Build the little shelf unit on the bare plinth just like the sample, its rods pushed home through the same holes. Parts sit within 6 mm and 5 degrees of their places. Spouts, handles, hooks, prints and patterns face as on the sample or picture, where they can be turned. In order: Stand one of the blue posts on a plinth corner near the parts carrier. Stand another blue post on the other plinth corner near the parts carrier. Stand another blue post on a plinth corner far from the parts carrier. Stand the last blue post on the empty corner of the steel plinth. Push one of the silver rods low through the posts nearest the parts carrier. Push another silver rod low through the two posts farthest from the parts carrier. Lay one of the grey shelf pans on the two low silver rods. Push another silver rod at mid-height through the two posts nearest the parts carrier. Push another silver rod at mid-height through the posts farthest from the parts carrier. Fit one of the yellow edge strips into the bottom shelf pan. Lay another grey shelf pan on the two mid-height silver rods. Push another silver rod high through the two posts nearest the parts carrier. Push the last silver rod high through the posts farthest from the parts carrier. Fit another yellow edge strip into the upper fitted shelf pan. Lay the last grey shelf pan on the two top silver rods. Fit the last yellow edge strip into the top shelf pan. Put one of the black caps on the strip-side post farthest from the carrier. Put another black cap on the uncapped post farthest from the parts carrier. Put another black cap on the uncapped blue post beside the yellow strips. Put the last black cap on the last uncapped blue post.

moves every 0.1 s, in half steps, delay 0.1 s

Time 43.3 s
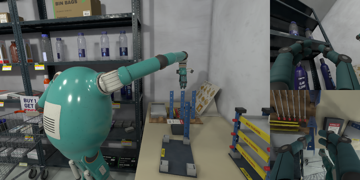C512 R592557538499600495497495400016t500483645i512516647m488516646e541506486 L411552574551417524574527439015t500517645i512485646m488485646e313587536

R504502494500516500500
R502500498500510500500
R500500500
hold
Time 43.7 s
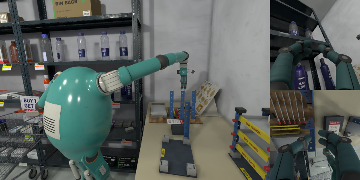C512 R592557537499600495488495401016t500483645i512516647m488516646e541507486 L411552574551417524574527439015t500517645i512485646m488485646e313587536

hold
R500514500
R500530500502500500500
R500544500
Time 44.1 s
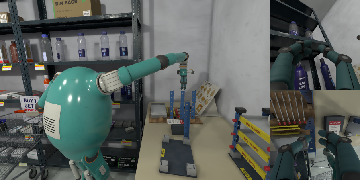C512 R592560537499600496488496401016t500483645i512516647m488516646e542507484 L411552574551417524574527439015t500517645i512485646m488485646e313587536

R500548500
R500552500
R500550500
R500544500
